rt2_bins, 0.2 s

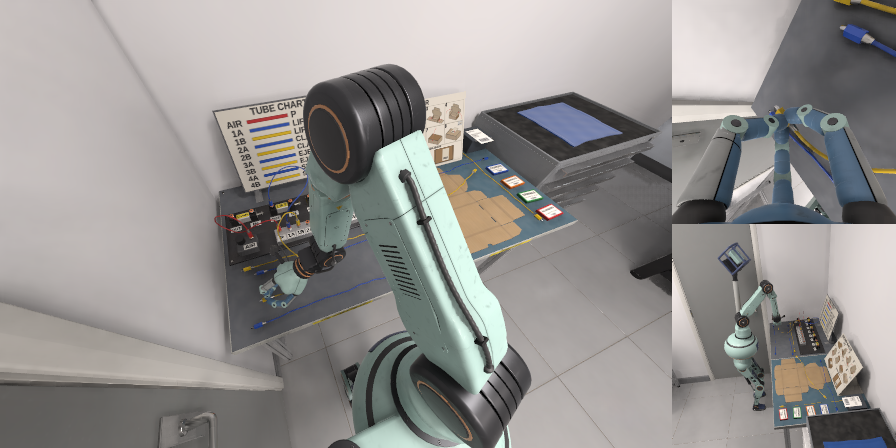R 313 292 65, 0 73 -68, -1 -68 -73, 0, tips 0 -3 140, 10 3 143, -10 2 143. Base. Head -20 53. Camera 39 185 709, 56 -21 -80, -34 -94 0

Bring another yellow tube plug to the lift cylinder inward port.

0 135 127 153 113 127 156 205 128 128 128 128 128 128 128 128 128 128 128 128 128 128
